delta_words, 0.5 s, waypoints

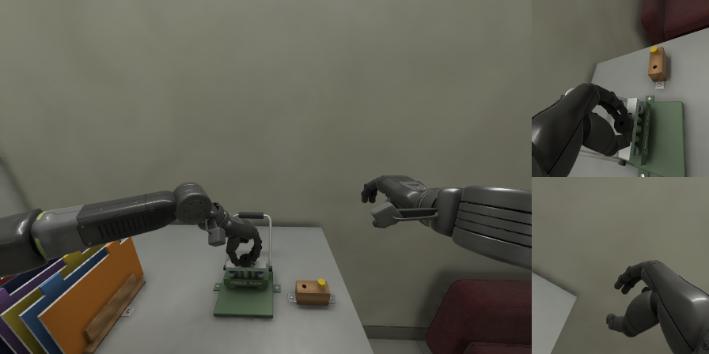R 242 214 349, 4 83 56, 4 -56 83, 42, tips 15 18 124, 24 76 125, 6 75 125, -10 40 66, -21 39 60. L -58 373 366, 0 100 0, -85 0 -53, 29, tips 14 -26 124, 24 -70 126, 6 -69 126, -11 -43 56, -22 -42 51. Base. Camera 488, 0 36 93, 100 0 0

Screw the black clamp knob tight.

R right 0 open 1t500500500i500500500m500500500r500500500l500500500 L right 1 down 2 near 2 ccw 36 tipleft 1 open 10t501506500i500496499m500494499r500501505l501502505 B500500500
